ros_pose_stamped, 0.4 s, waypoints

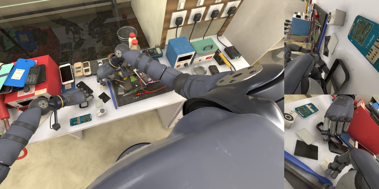R 549 -115 25, 9 3 -100, 25 97 5, 17, tips 15 31 124, 23 62 125, 6 62 125, -10 40 66, -21 39 60. L 552 36 4, 52 -25 -82, 37 93 -4, 34, tips 16 -13 109, 16 -81 110, 6 -43 74, -10 -40 66, -22 -39 60. Base. Head -35 62. Camera 101 -37 662, 38 -27 -89, -58 -82 0
right_pose: {position: {x: 0.5494, y: -0.1153, z: 0.0252}, orientation: {x: 0.129, y: 0.991, z: 0.021, w: 0.043}}
right_gripper: {position: 0.0167}
right_thumb: {thumb_x: 0.0151, thumb_y: 0.0306, thumb_z: 0.1245}
right_index: {index_x: 0.0235, index_y: 0.0623, index_z: 0.1255}
right_middle: {middle_x: 0.0060, middle_y: 0.0623, middle_z: 0.1248}
right_ring: {ring_x: -0.0095, ring_y: 0.0402, ring_z: 0.0658}
right_little: {little_x: -0.0212, little_y: 0.0389, little_z: 0.0598}
left_pose: {position: {x: 0.5525, y: 0.0360, z: 0.0040}, orientation: {x: 0.176, y: 0.937, z: -0.077, w: 0.292}}
left_gripper: {position: 0.0336}
left_thumb: {thumb_x: 0.0156, thumb_y: -0.0132, thumb_z: 0.1089}
left_index: {index_x: 0.0155, index_y: -0.0807, index_z: 0.1101}
left_middle: {middle_x: 0.0064, middle_y: -0.0431, middle_z: 0.0738}
left_ring: {ring_x: -0.0100, ring_y: -0.0399, ring_z: 0.0659}
left_little: {little_x: -0.0218, little_y: -0.0389, little_z: 0.0597}
base: {forward: 0.0000, left: 0.0000, turn_left: 0.000}
head: {pan: -0.616, tilt: 1.089}

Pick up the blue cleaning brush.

right_pose: {position: {x: 0.5501, y: -0.1115, z: 0.0166}, orientation: {x: 0.116, y: 0.992, z: 0.023, w: 0.040}}
right_gripper: {position: 0.0161}
right_thumb: {thumb_x: 0.0153, thumb_y: 0.0311, thumb_z: 0.1238}
right_index: {index_x: 0.0235, index_y: 0.0623, index_z: 0.1249}
right_middle: {middle_x: 0.0060, middle_y: 0.0625, middle_z: 0.1249}
right_ring: {ring_x: -0.0096, ring_y: 0.0403, ring_z: 0.0664}
right_little: {little_x: -0.0210, little_y: 0.0389, little_z: 0.0599}
left_pose: {position: {x: 0.5532, y: 0.0361, z: 0.0038}, orientation: {x: 0.176, y: 0.937, z: -0.077, w: 0.292}}
left_gripper: {position: 0.0338}
left_thumb: {thumb_x: 0.0156, thumb_y: -0.0130, thumb_z: 0.1089}
left_middle: {middle_x: 0.0064, middle_y: -0.0430, middle_z: 0.0746}
left_ring: {ring_x: -0.0100, ring_y: -0.0399, ring_z: 0.0658}
left_little: {little_x: -0.0215, little_y: -0.0390, little_z: 0.0596}
base: {forward: -0.0001, left: 0.0000, turn_left: 0.000}
